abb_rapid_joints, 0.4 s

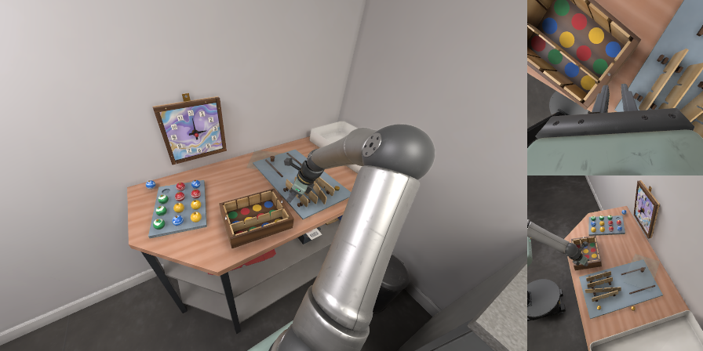R joints 67 36 35 103 1 40 -75, 497 -282 103, 29 22 -93, 60 -80 0, 22. Torso joints 530. Camera 8 109 704, 69 -37 -62, -47 -88 0
MoveAbsJ [66.7,36.1,35.5,103.1,0.7,40.4,-75.2], vmax, fine, tool0;
g_MoveTo 21.8;
Set_torso [530.5];

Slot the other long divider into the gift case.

MoveAbsJ [72.9,37.9,35.8,102.5,8.1,33.7,-72.5], vmax, fine, tool0;
